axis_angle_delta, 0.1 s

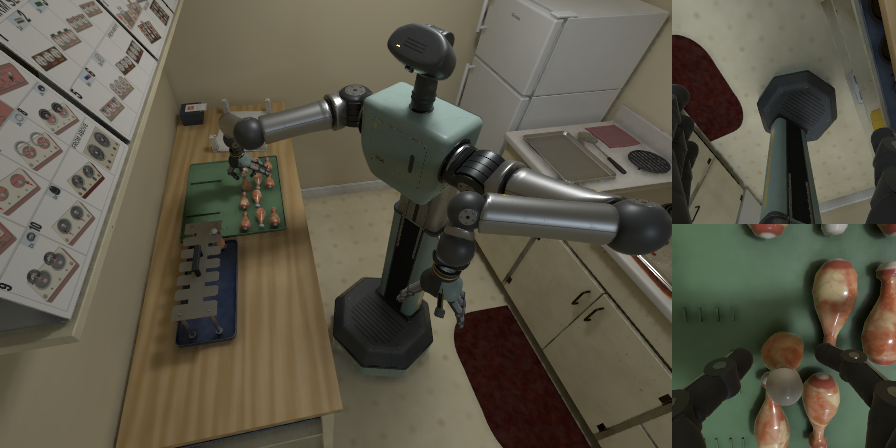R 306 -676 84, -12 -17 -98, -89 45 3, 45, tips 0 -33 145, 23 102 129, 0 31 147, -23 103 129. L 355 340 331, 0 0 -100, 48 -88 -1, 126, tips 0 76 145, 23 -74 147, 0 -74 147, -23 -74 147. Base. Camera 830 501 1106, -46 -50 -74, -74 67 1

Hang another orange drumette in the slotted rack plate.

right position: 0.0 0.1 0.3; rotation: 0.03 -0.16 -0.99 16.1; gripper: 4.6; thumb: 0.0 -0.1 0.0; index: 0.0 0.0 0.0; middle: 0.0 0.0 0.0; ring: 0.0 0.0 0.0
left position: 0.0 0.0 0.0; rotation: 0.53 -0.85 0.02 0.1
base: 0.0 0.0 0.0
